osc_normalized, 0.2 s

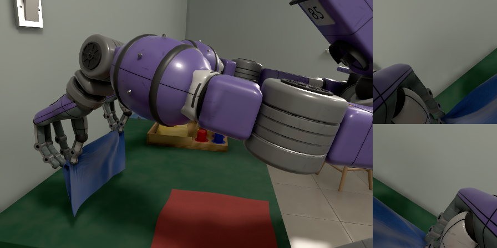R 733 10 152, 2 0 -100, 100 -4 2, 0, tips 15 36 123, 21 47 125, 4 43 124, -13 47 122. L 748 213 153, 2 -1 -100, -99 10 -2, 0, tips 16 -32 123, 21 -46 124, 4 -45 124, -13 -47 121. Base. Camera 452 661 385, 14 -95 -29, -99 -16 6

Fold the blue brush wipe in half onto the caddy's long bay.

[-0.027, -0.126, 0.041, 0.000, -0.001, 0.029, 1.00, 0.000, 0.000, 0.000, 0.000, 0.000, 0.000, 0.000, 0.000, 0.000, 0.000, 0.000, 0.000, -0.050, -0.125, 0.044, 0.013, 0.002, 0.023, 1.00, 0.000, 0.000, 0.000, 0.000, 0.000, 0.000, 0.000, 0.000, 0.000, 0.000, 0.000, 0.000, 0.000, 0.000, 0.000]
